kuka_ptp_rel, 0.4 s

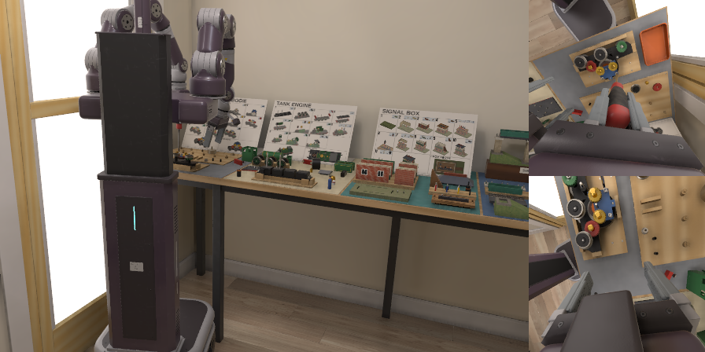R joints 4 20 60 92 78 18 -153, 367 -145 113, 9 29 -95, 96 -30 0, 94. L joints -26 27 32 89 0 33 -20, 423 16 206, 0 0 -100, 72 69 0, 30. Torso joints 830. Base. Camera -1618 -545 507, 96 8 -26, 9 -100 3

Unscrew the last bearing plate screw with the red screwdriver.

L: PTP_REL {A1 -0.11, A2 0.07, A3 -0.10, A4 0.08, A5 0.47, A6 0.20, A7 -49.95}
L: GRIP(20.6)
